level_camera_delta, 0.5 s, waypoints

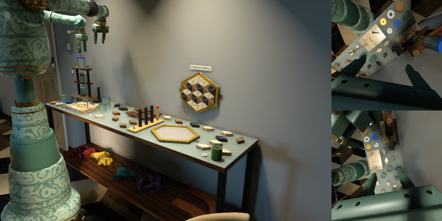R -483 52 1881, -22 96 17, 62 1 79, 56. L -630 119 1941, 0 100 0, 2 0 100, 110. Base. Camera 1305, 0 29 96, 100 0 0

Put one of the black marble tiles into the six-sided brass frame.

R500629501 L500630500 B500500500
